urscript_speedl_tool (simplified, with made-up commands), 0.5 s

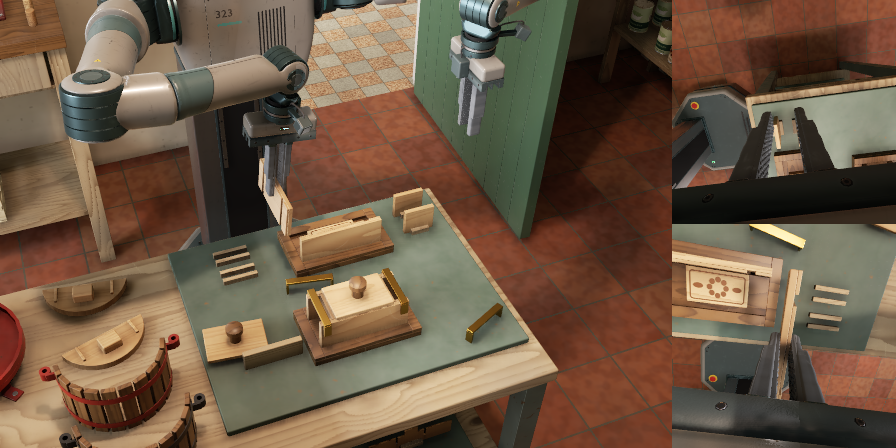R -119 1081 1285, -10 99 -6, -93 -12 -36, 11. L 263 1005 1392, 0 100 0, 37 0 -93, 28. Base. Camera 1247, 0 68 74, 100 0 0

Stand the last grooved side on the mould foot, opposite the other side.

right: speedl(in_tool([0.024, -0.136, 0.013, -0.07, 0.34, -1.97]), a=5)
right: rq_move(255)
left: speedl(in_tool([0.000, 0.000, 0.000, 0.00, 0.00, 0.00]), a=5)
left: rq_move(200)
set_base([0.000, 0.000, 0.000])
